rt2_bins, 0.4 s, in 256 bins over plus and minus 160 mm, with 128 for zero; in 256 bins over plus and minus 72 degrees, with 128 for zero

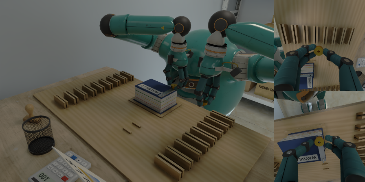R 288 36 115, 0 0 -100, 12 99 0, 30, tips 0 -24 146, 12 23 147, -12 23 147. L 396 224 165, 10 0 -99, 99 1 10, 16, tips 0 17 145, 12 -17 147, -12 -16 147. Base. Camera 962 488 512, -62 -62 -48, -71 70 2

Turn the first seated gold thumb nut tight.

0 128 128 128 128 128 212 203 128 131 128 128 126 128 128 125 128 128 128 128 128 128 128 251 128 128 128 128 128 128 128 128 128 128 128 128
